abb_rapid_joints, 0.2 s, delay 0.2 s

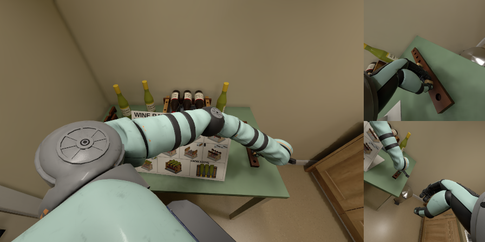R joints 47 104 -27 141 110 -70 59, 344 -258 352, 0 0 -100, 92 38 0, 26, tips 12 20 105, 20 59 105, 6 59 105. L joints 76 7 -95 52 75 -87 137, 552 14 38, 0 0 -100, -82 -58 0, 7, tips 13 -28 105, 20 -47 106, 5 -48 106. Torso joints 369. Base. Head 42 46. Camera 65 52 641, 50 46 -73, 67 -75 -2
T_ROB_R: MoveAbsJ [46.6,103.7,-26.6,140.6,109.6,-70.0,59.0], vmax, fine, tool0;
T_ROB_R: g_MoveTo 25.9;
T_ROB_R: Set_thumb [12.5,20.1,104.8];
T_ROB_R: Set_index [20.0,58.7,104.9];
T_ROB_R: Set_middle [5.5,58.6,105.2];
T_ROB_L: MoveAbsJ [76.2,7.4,-95.2,52.5,74.6,-86.9,137.1], vmax, fine, tool0;
T_ROB_L: g_MoveTo 6.9;
T_ROB_L: Set_thumb [12.9,-28.0,105.0];
T_ROB_L: Set_index [20.0,-47.5,105.6];
T_ROB_L: Set_middle [5.5,-47.6,106.0];
Set_torso [368.9];
Set_base [0.0,0.0,0.0];
Set_head [41.7,45.8];

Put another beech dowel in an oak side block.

T_ROB_R: g_MoveTo 26.3;
T_ROB_R: Set_thumb [12.5,19.6,104.8];
T_ROB_R: Set_middle [5.5,59.1,105.1];
T_ROB_L: g_MoveTo 0.0;
T_ROB_L: Set_thumb [14.5,-41.2,100.8];
T_ROB_L: Set_index [19.3,-43.7,103.8];
T_ROB_L: Set_middle [4.4,-41.2,103.2];
Set_head [41.6,45.8];
